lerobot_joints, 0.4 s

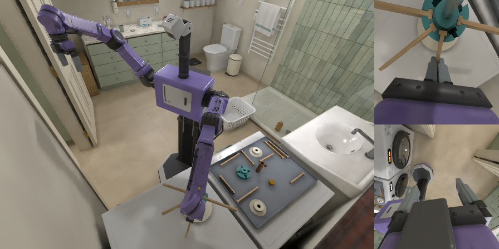R joints 169 37 27 63 68 159 114, 431 -414 581, 0 0 -100, 0 -100 0, 94. L joints 112 10 -9 47 31 -91 22, 608 370 147, -20 -3 -98, -16 99 0, 7. Torso joints 824. Base. Camera 904 461 1022, -64 -31 -70, -48 88 4
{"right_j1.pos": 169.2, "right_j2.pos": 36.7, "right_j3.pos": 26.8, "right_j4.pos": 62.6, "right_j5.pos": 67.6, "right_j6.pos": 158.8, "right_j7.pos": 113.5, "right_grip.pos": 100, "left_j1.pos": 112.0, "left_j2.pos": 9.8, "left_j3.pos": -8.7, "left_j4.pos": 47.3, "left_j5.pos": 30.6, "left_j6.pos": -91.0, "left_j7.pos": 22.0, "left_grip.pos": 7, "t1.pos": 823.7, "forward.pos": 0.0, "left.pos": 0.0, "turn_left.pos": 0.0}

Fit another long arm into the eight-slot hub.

{"right_j1.pos": 169.2, "right_j2.pos": 36.7, "right_j3.pos": 26.8, "right_j4.pos": 62.6, "right_j5.pos": 67.6, "right_j6.pos": 158.8, "right_j7.pos": 113.5, "right_grip.pos": 100, "left_j1.pos": 111.1, "left_j2.pos": 9.9, "left_j3.pos": -8.7, "left_j4.pos": 46.9, "left_j5.pos": 30.6, "left_j6.pos": -90.3, "left_j7.pos": 22.1, "left_grip.pos": 0, "t1.pos": 823.7, "forward.pos": 0.0, "left.pos": 0.0, "turn_left.pos": 0.0}
